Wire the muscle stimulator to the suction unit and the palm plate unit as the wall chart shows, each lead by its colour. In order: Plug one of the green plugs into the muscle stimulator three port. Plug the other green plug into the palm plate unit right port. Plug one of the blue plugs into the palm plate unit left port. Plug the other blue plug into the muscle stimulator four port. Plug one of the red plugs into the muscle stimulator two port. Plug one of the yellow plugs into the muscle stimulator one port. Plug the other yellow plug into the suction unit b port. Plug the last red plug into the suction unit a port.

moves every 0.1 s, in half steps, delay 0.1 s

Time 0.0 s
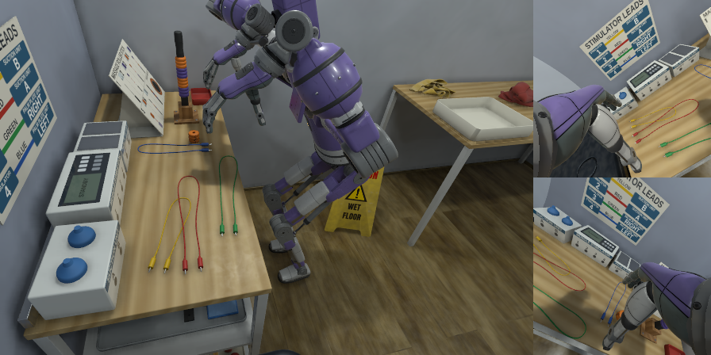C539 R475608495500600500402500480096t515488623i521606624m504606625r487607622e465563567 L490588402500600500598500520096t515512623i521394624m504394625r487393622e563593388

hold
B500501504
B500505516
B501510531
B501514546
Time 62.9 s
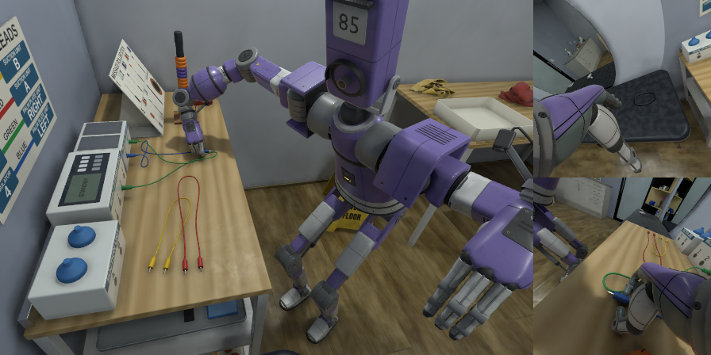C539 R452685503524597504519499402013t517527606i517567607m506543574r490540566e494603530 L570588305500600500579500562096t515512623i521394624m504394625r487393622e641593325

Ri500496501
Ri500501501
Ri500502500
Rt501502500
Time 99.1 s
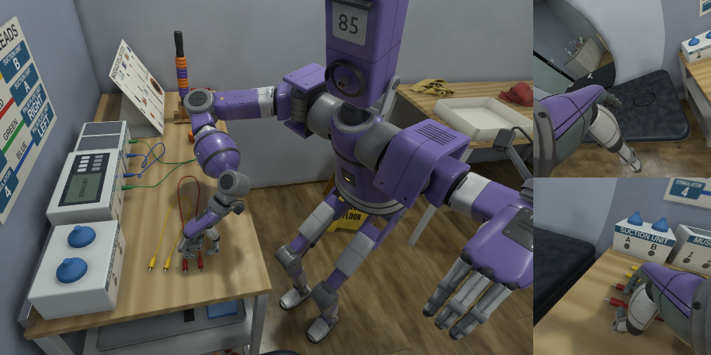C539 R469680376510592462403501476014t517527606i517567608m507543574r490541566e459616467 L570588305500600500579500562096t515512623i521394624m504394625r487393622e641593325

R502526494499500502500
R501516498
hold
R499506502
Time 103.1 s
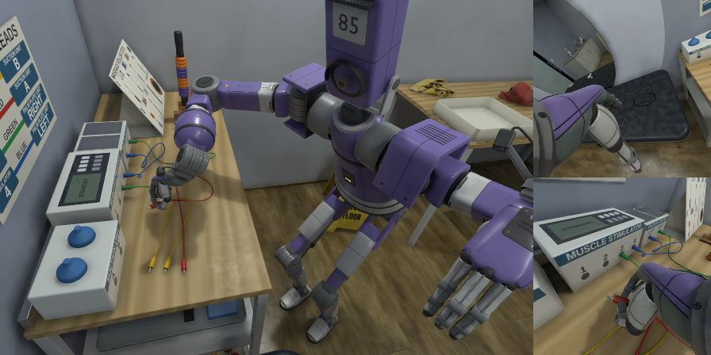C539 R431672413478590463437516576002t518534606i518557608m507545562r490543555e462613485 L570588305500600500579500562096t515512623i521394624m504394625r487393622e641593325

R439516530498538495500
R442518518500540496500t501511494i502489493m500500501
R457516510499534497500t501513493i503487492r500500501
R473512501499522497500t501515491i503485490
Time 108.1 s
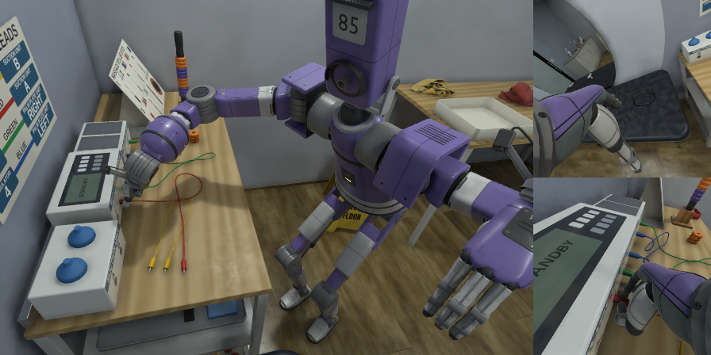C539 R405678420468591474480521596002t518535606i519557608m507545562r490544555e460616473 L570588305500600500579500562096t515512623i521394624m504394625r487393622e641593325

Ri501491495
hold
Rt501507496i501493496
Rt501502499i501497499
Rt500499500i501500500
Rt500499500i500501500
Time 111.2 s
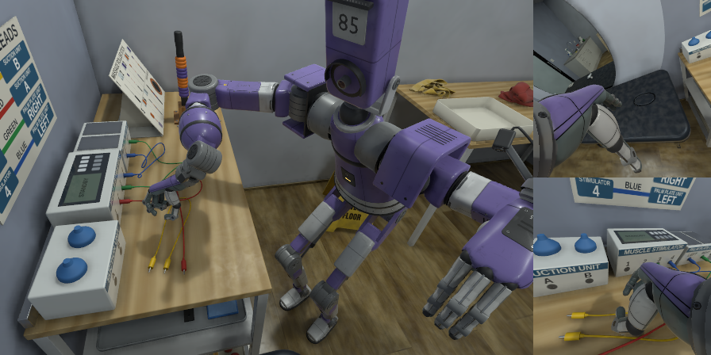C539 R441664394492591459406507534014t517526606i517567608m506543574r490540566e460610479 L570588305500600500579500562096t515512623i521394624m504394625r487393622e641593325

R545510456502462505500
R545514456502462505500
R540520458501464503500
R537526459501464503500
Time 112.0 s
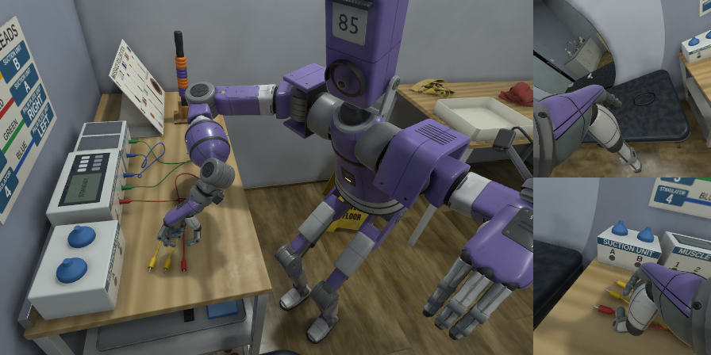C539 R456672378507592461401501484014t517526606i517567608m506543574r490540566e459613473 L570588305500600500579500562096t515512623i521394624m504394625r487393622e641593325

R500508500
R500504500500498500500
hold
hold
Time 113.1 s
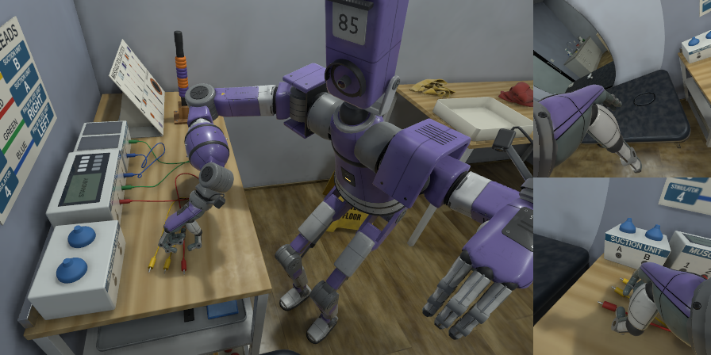C539 R458676376509592462403500477014t517526606i517567608m506543574r490540566e459615471 L570588305500600500579500562096t515512623i521394624m504394625r487393622e641593325

R508540482
R505536489
R502526494
R501516498
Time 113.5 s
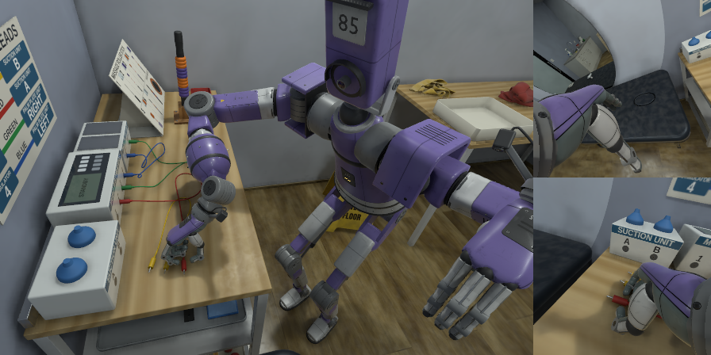C539 R459684372509592462403500477014t517526606i517567608m506543574r490540566e460619466 L570588305500600500579500562096t515512623i521394624m504394625r487393622e641593325

hold
R500506500
hold
Rt500500501
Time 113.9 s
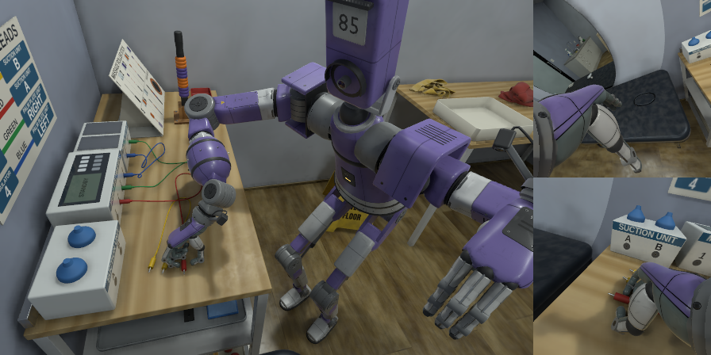C539 R459685372509592462403500477014t517527606i517567607m506543574r490540566e460620466 L570588305500600500579500562096t515512623i521394624m504394625r487393622e641593325

hold
hold
Rt500505500i500495500
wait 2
Ri501495500
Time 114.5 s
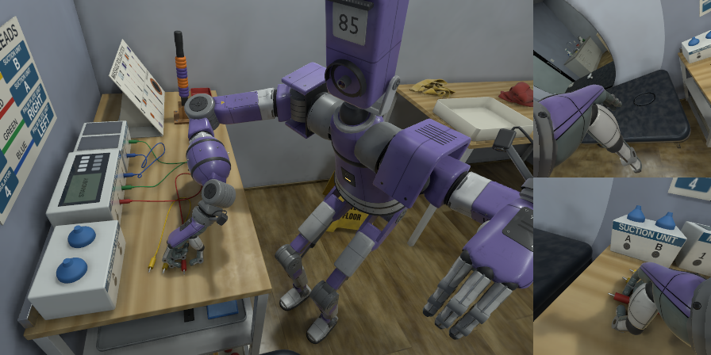C539 R459685372509592462403500477009t518530606i518564607m506543574r490540566e460620466 L570588305500600500579500562096t515512623i521394624m504394625r487393622e641593325

hold
Rt500502501i501495501
Rt499503501i500496501
Ri500498500
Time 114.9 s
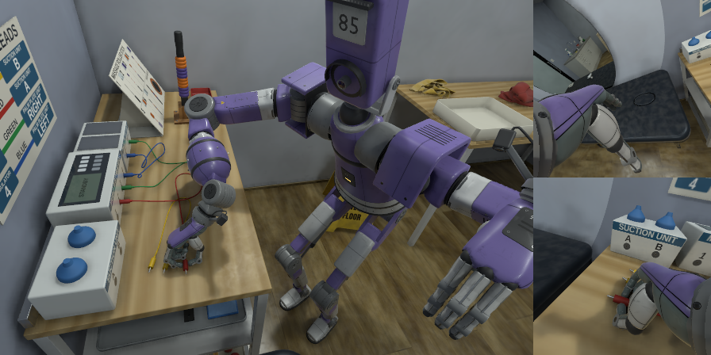C539 R459685372509592462403500477005t518532606i519559608m506543574r490540566e460620466 L570588305500600500579500562096t515512623i521394624m504394625r487393622e641593325

Rt500506497i501494496m500500499r500500499
Rt501513492i502486491m500500497r500500497
Rt502519488i504481487
Rt502518490m501500497r500500497
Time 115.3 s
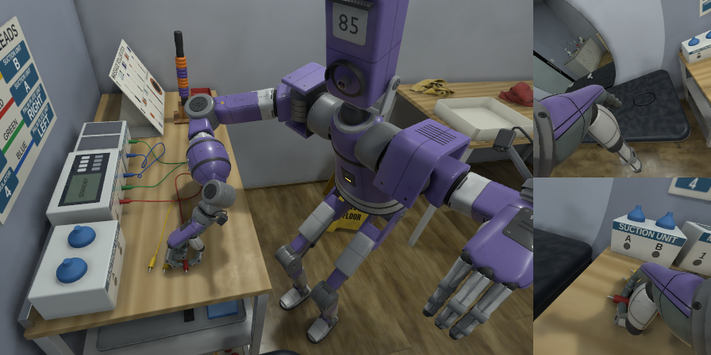C539 R459685372509592462403500477001t518534605i521557607m506543573r490540565e460620466 L570588305500600500579500562096t515512623i521394624m504394625r487393622e641593325

R501500503500504500500t503520489i500482488m501500497r500500497
R504494502500508500500i503482489m500500497
R515488500500516500500t502518490i503483490m500500497r500500497
R531484498500526500500t502513493i503487493m500500497
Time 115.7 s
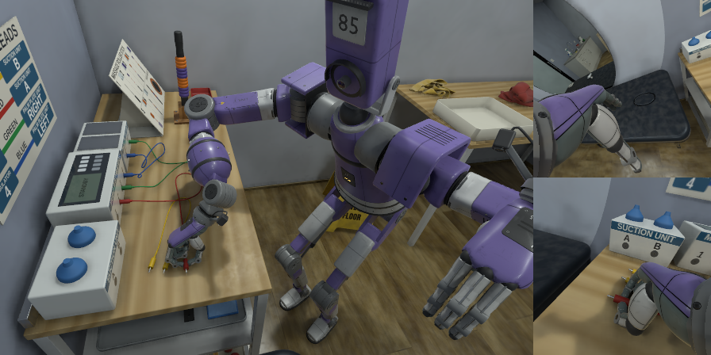C539 R459685372508592462402500480000t518535605i519557607m507543569r490540561e460620465 L570588305500600500579500562096t515512623i521394624m504394625r487393622e641593325

R540490498500532500500t502509495i502490495m500500497r500501497
R538502497500534500500t502512494i502488494m500500497r500501497
R527508499502530501500t502514492i503487492
R515512500502520501500t502516491i501484490m500501498r500501499
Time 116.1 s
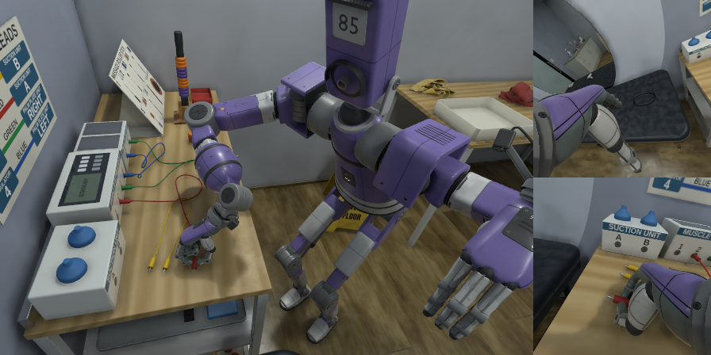C539 R466683372500592461400500501001t518534606i520557608m507543565r490541557e461624457 L570588305500600500579500562096t515512623i521394624m504394625r487393622e641593325

R506510501500510500500i500485490
R503506499500504500500t502511494i501489494m500501498r500501499
Rt502509495i501491495m500501499r500501499
hold
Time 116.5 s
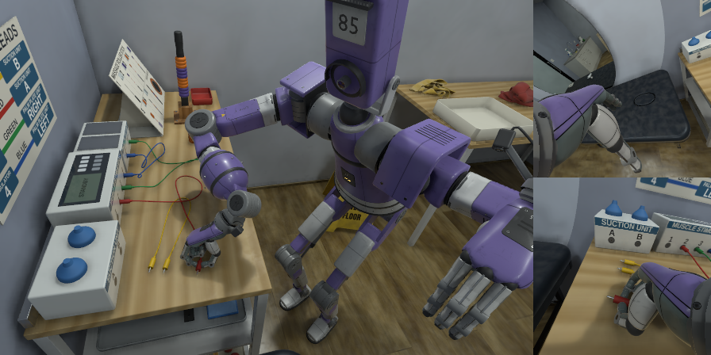C539 R468685371496592461401500511001t517534606i518557607m507544562r490542556e463626453 L570588305500600500579500562096t515512623i521394624m504394625r487393622e641593325

Ri502491495
Rt501505498i501495498
Rt499500500i500499500
Rt500499500i499500500
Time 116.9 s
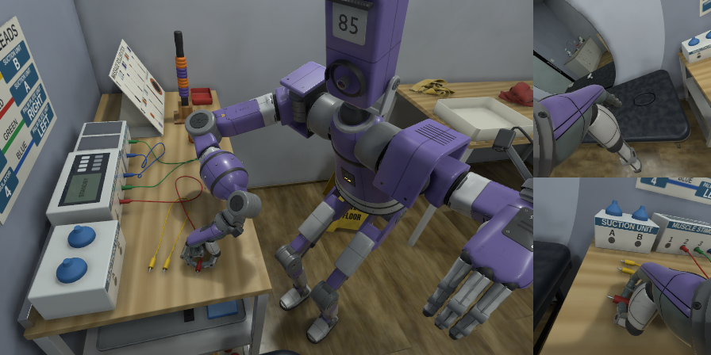C539 R468685371496592461401500511002t518534606i519557608m507545562r490543555e463626453 L570588305500600500579500562096t515512623i521394624m504394625r487393622e641593325

Rt500498499i500501499
Rt500497500i500502499
Rt500497500i500502499
Rt500493502i499508500m500499504r500498504
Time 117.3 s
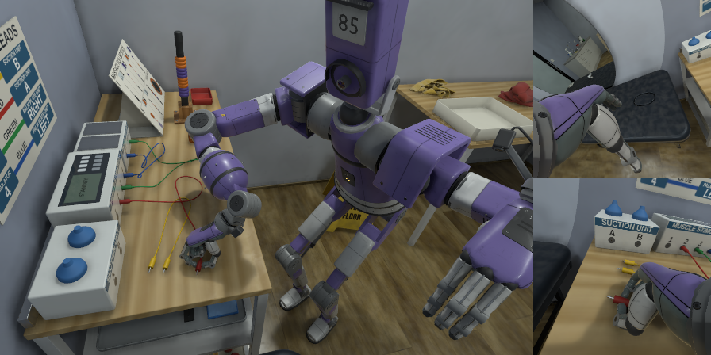C539 R468685371496592461401500511005t518532606i518559608m507545562r490543555e463626453 L570588305500600500579500562096t515512623i521394624m504394625r487393622e641593325

Rt500496500m500499506r500497506
Rm500500506r500498508
Rt499499500m500500506r500499506
R497494501t499500500m500500506r500500504
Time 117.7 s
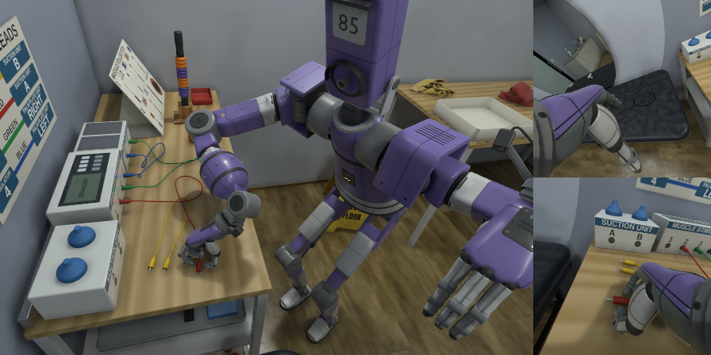C539 R468685371496592461401500511014t518527606i517567608m507544568r490540561e463626453 L570588305500600500579500562096t515512623i521394624m504394625r487393622e641593325

R497484501m500499505r500500502
R487470505497498501500
R469458511496494500500r500500501
R452458516496494500500
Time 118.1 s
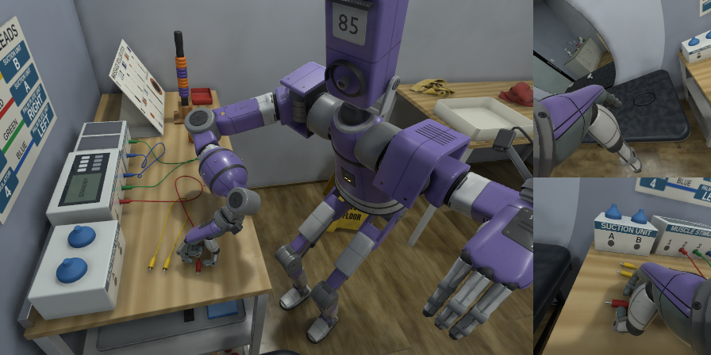C539 R467682372495592461401500511014t517527606i517567608m507543574r490540565e462625454 L570588305500600500579500562096t515512623i521394624m504394625r487393622e641593325

R438470523496494500500
R435486524498494499500e494472554
R440494522498494499500
R452496516496496500500
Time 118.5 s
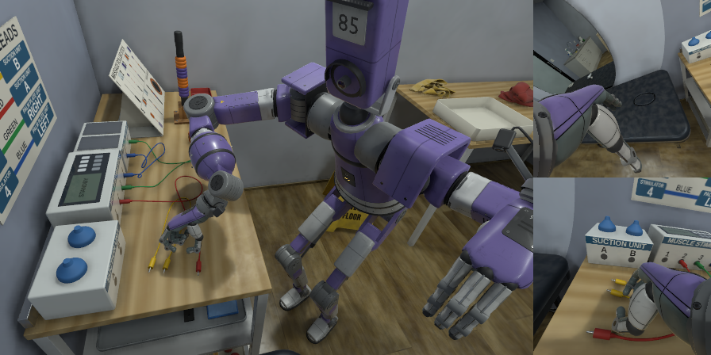C539 R455675376498591458400500506014t517527606i517567608m507543574r490540566e460618465 L570588305500600500579500562096t515512623i521394624m504394625r487393622e641593325

R471502511497496501500
R484502506
R493502501
hold
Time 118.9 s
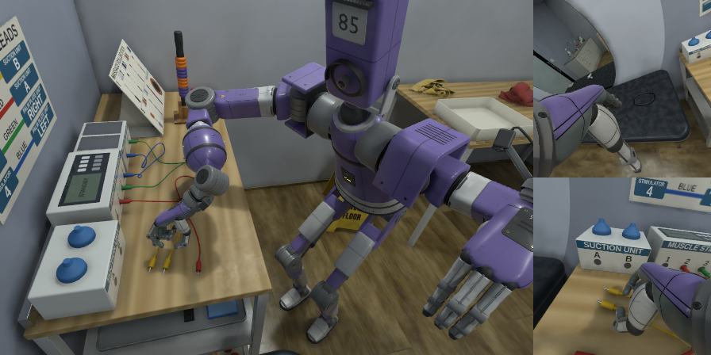C539 R448675378498590457400500503014t517527606i517567608m507543574r490540566e460617471 L570588305500600500579500562096t515512623i521394624m504394625r487393622e641593325

R500500500498500499500
hold
hold
hold
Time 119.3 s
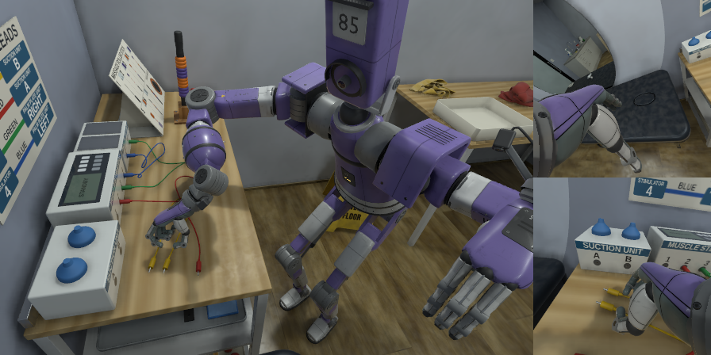C539 R447675379499590456400500503014t517527606i517567608m507543574r490540566e460617471 L570588305500600500579500562096t515512623i521394624m504394625r487393622e641593325

hold
R501506492
R503514484500502500500
R504524476
R504534471500502500500
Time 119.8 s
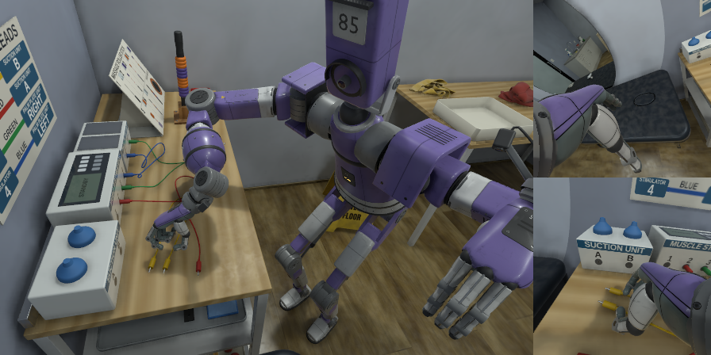C539 R448676377499590456400500503014t517527606i517567608m507543574r490540566e460618470 L570588305500600500579500562096t515512623i521394624m504394625r487393622e641593325

R502538475500504500500
R502534486
R501524494
R500518500500502500500
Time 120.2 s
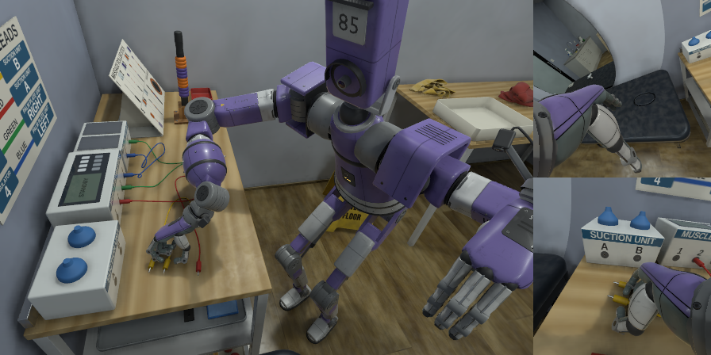C539 R448684372498590456400500506013t517527606i517567608m507543574r490540566e461622463 L570588305500600500579500562096t515512623i521394624m504394625r487393622e641593325

hold
R500506500
Rt500500501
hold
hold
